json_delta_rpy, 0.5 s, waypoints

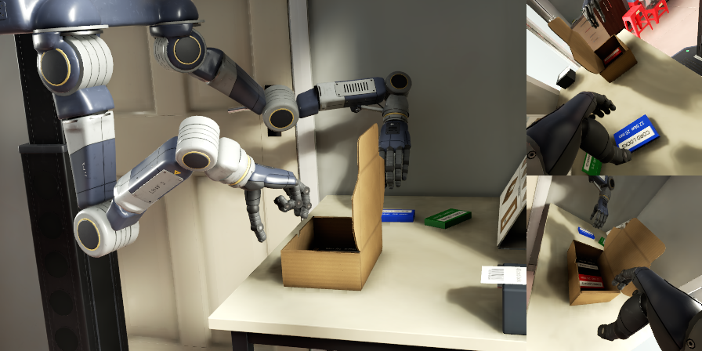R 421 -141 147, 14 22 -97, 55 79 26, 76, tips 15 1 124, 24 93 125, 6 92 125, -10 40 67, -22 39 60. L 522 392 103, 0 0 -100, -6 100 0, 77, tips 15 -1 125, 21 -93 125, 4 -93 125, -12 -93 122, -27 -91 108. Base. Camera 817 -1288 498, -34 92 -21, 94 33 -7

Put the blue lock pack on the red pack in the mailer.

{"right": {"position": {"x": -0.1, "y": -0.1, "z": 0.0}, "thumb": {"thumb_x": -0.4, "thumb_y": -0.2, "thumb_z": 0.0}, "index": {"index_x": 0.0, "index_y": 0.2, "index_z": 0.0}, "middle": {"middle_x": 0.0, "middle_y": -0.2, "middle_z": 0.4}, "ring": {"ring_x": 0.0, "ring_y": 0.0, "ring_z": -0.1}, "little": {"little_x": 0.1, "little_y": 0.1, "little_z": 0.0}}, "left": {"position": {"x": -4.5, "y": -0.8, "z": -84.7}, "thumb": {"thumb_x": 0.0, "thumb_y": -0.2, "thumb_z": 0.0}, "index": {"index_x": 0.0, "index_y": -0.1, "index_z": 0.0}, "middle": {"middle_x": 0.1, "middle_y": 0.5, "middle_z": -0.1}, "ring": {"ring_x": 0.0, "ring_y": -0.1, "ring_z": 0.0}, "little": {"little_x": -0.5, "little_y": -2.8, "little_z": -0.8}}}
